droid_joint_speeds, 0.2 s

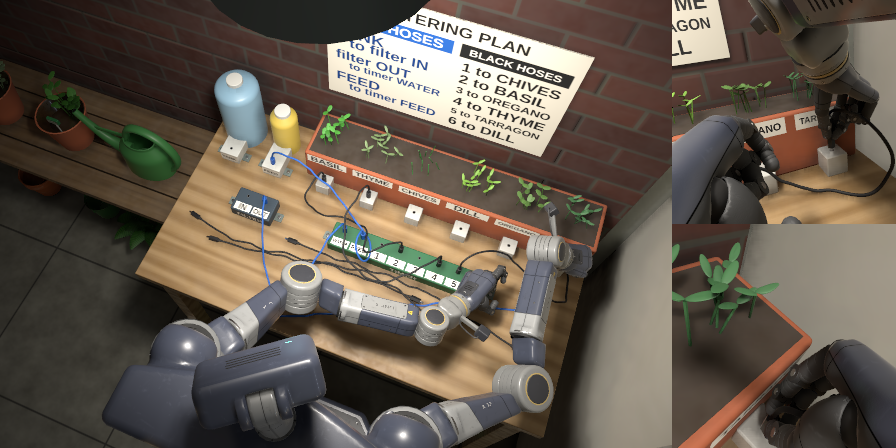R joints 39 72 -67 46 30 -71 82, 687 -448 931, 22 11 -97, 34 -94 -3, 0, tips 16 39 124, 24 56 125, 6 48 124, -10 41 61, -21 40 55. L joints -27 65 -77 56 -6 -53 114, 529 -324 963, 35 -58 -74, -91 0 -42, 26, tips 16 -19 106, 16 -75 108, 6 -44 74, -10 -40 66, -21 -39 60. Torso joints 587. Base. Camera -50 -156 2372, 39 17 -91, 37 -93 -2

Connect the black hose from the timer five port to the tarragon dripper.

[0.00, -0.01, 0.00, 0.02, -0.01, -0.01, 0.01, 1.00, 0.000, 0.000, 0.000, -0.003, -0.008, -0.002, 0.000, 0.000, 0.000, 0.000, 0.000, 0.000, 0.000, 0.000, 0.000, 0.00, 0.00, 0.00, 0.00, 0.00, 0.00, 0.00, 0.73, 0.000, 0.000, 0.000, 0.000, 0.000, 0.000, 0.000, 0.000, 0.000, 0.000, 0.000, 0.000, 0.000, 0.000, 0.000, -0.001, 0.000, 0.000, 0.00]
